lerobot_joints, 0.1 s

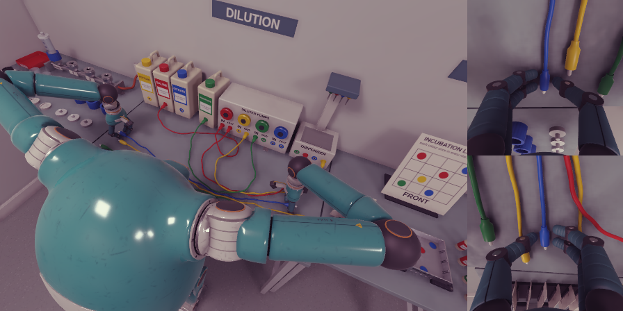R joints 62 95 -67 129 78 -73 39, 344 -377 18, 6 -12 -99, 97 25 3, 23, tips 0 -21 145, 12 20 146, -12 19 147. L joints 51 99 -57 124 80 -70 37, 348 419 18, 7 12 -99, -99 14 -5, 23, tips 0 20 145, 12 -20 147, -12 -20 147. Torso joints 472. Base. Camera -150 -293 784, 61 20 -76, 41 -91 8
{"right_j1.pos": 61.8, "right_j2.pos": 95.5, "right_j3.pos": -67.2, "right_j4.pos": 129.2, "right_j5.pos": 77.6, "right_j6.pos": -72.8, "right_j7.pos": 39.4, "right_grip.pos": 18, "right_thumb_x.pos": 0.0, "right_thumb_y.pos": -20.8, "right_thumb_z.pos": 145.4, "right_index_x.pos": 11.5, "right_index_y.pos": 19.8, "right_index_z.pos": 146.5, "right_middle_x.pos": -11.5, "right_middle_y.pos": 19.3, "right_middle_z.pos": 146.6, "left_j1.pos": 50.6, "left_j2.pos": 99.4, "left_j3.pos": -57.2, "left_j4.pos": 124.4, "left_j5.pos": 80.0, "left_j6.pos": -69.8, "left_j7.pos": 36.5, "left_grip.pos": 18, "left_thumb_x.pos": 0.0, "left_thumb_y.pos": 20.2, "left_thumb_z.pos": 145.4, "left_index_x.pos": 11.5, "left_index_y.pos": -19.6, "left_index_z.pos": 146.6, "left_middle_x.pos": -11.5, "left_middle_y.pos": -19.5, "left_middle_z.pos": 146.6, "t1.pos": 471.8, "forward.pos": 0.0, "left.pos": 0.0, "turn_left.pos": 0.0}

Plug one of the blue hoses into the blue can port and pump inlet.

{"right_j1.pos": 61.7, "right_j2.pos": 95.4, "right_j3.pos": -67.2, "right_j4.pos": 128.9, "right_j5.pos": 77.5, "right_j6.pos": -72.6, "right_j7.pos": 39.2, "right_grip.pos": 11, "right_thumb_x.pos": 0.0, "right_thumb_y.pos": -16.3, "right_thumb_z.pos": 145.4, "right_index_x.pos": 11.5, "right_index_y.pos": 15.3, "right_index_z.pos": 146.5, "right_middle_x.pos": -11.5, "right_middle_y.pos": 14.8, "right_middle_z.pos": 146.6, "left_j1.pos": 50.4, "left_j2.pos": 99.3, "left_j3.pos": -57.3, "left_j4.pos": 124.0, "left_j5.pos": 79.7, "left_j6.pos": -69.3, "left_j7.pos": 36.3, "left_grip.pos": 10, "left_thumb_x.pos": 0.0, "left_thumb_y.pos": 15.1, "left_thumb_z.pos": 145.4, "left_index_x.pos": 11.5, "left_index_y.pos": -15.2, "left_index_z.pos": 146.6, "left_middle_x.pos": -11.5, "left_middle_y.pos": -15.1, "left_middle_z.pos": 146.6, "t1.pos": 471.5, "forward.pos": 0.0, "left.pos": 0.0, "turn_left.pos": 0.0}
